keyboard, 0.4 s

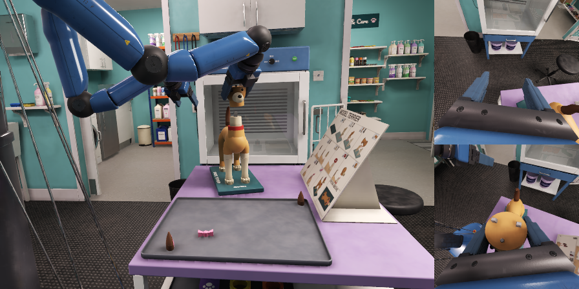R 59 53 1036, -28 71 65, 89 -5 44, 71. L -134 98 1294, 29 64 71, 93 0 -37, 73. Base. Camera 393, -1 22 98, 100 4 0

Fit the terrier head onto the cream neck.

R> a1 f5 w2 k1 j2 x9
